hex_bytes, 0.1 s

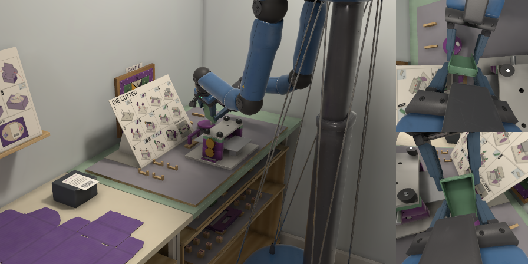R 70 874 2252, -71 45 -54, -69 -31 65, 59. L 53 839 2217, 13 84 53, 69 31 -66, 59. Base. Camera 1001, 0 39 92, 100 -1 0

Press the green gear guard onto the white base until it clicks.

800800800800800800321800800800800800800794800800800
